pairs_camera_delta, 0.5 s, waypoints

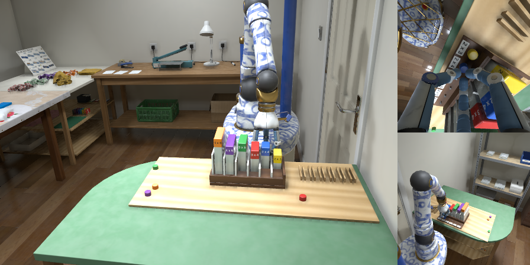R 241 69 1196, 3 97 23, -19 23 -95, 10, tips 0 -14 146, 11 6 145, -10 6 145. Base. Camera 596, -5 -92 -38

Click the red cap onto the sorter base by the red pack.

position x=-1 y=-18 z=-8 rotation rx=+0.1 ry=+0.0 rz=+0.0 grip=+25 thumb thumb_x=+0 thumb_y=-12 thumb_z=+1 index index_x=+12 index_y=+8 index_z=+1 middle middle_x=-13 middle_y=+8 middle_z=+1 | base forward=+0 left=+0 turn_left=+0.0
